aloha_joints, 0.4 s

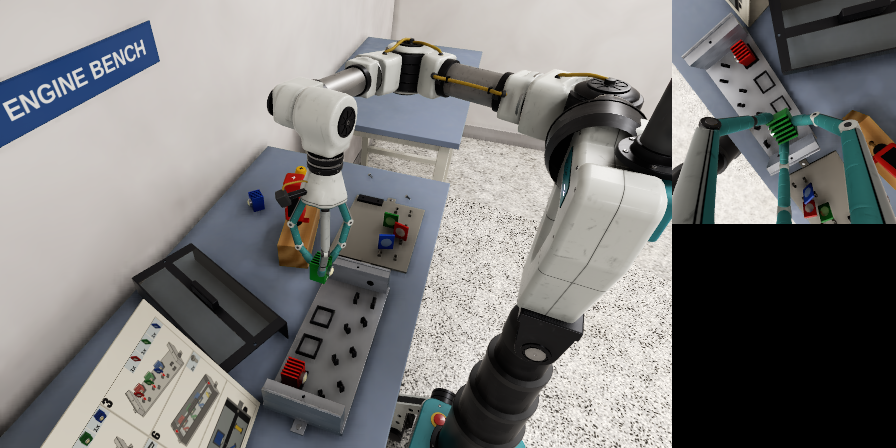R joints 87 23 -83 105 -90 89 -40, 407 65 154, -2 13 -99, 54 -83 -12, 32, tips 0 -25 199, 15 10 197, -21 13 199. Torso joints 391. Base. Camera 148 557 741, 32 -68 -66, -90 -43 2
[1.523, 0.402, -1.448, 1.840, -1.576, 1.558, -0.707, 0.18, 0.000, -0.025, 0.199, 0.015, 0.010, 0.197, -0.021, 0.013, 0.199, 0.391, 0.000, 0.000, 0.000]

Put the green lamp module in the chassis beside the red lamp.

[1.464, 0.197, -1.510, 1.722, -1.663, 1.493, -0.690, 0.10, 0.000, -0.007, 0.193, 0.002, 0.001, 0.192, 0.001, -0.008, 0.189, 0.391, 0.000, 0.000, 0.000]
